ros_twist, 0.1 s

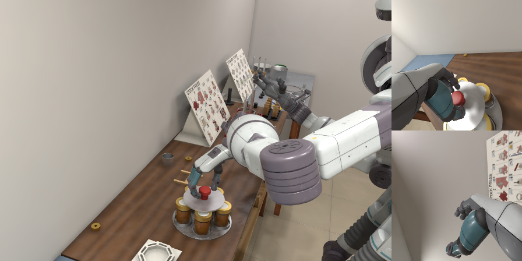R 497 -283 388, 24 66 71, 94 -35 1, 80, tips 21 7 153, 33 108 155, 9 108 155. L 582 281 134, 0 -1 -100, -62 -79 0, 52, tips 21 -22 154, 34 -94 154, 9 -94 155. Base. Camera 307 1305 862, 27 -86 -43, -94 -33 7

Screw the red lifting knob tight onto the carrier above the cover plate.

right_twist: {linear: {x: 0.000, y: 0.000, z: 0.000}, angular: {x: 0.00, y: 0.00, z: 0.00}}
right_gripper: {position: 0.080}
right_thumb: {thumb_x: 0.000, thumb_y: 0.000, thumb_z: 0.000}
right_index: {index_x: 0.000, index_y: 0.000, index_z: 0.000}
right_middle: {middle_x: 0.000, middle_y: 0.000, middle_z: 0.000}
left_twist: {linear: {x: 0.000, y: 0.000, z: 0.000}, angular: {x: 0.00, y: 0.00, z: 0.00}}
left_gripper: {position: 0.052}
left_thumb: {thumb_x: 0.000, thumb_y: 0.000, thumb_z: 0.000}
left_index: {index_x: 0.000, index_y: 0.000, index_z: 0.000}
left_middle: {middle_x: 0.000, middle_y: 0.000, middle_z: 0.000}
cmd_vel: {linear: {x: 0.000, y: 0.000}, angular: {z: 0.00}}
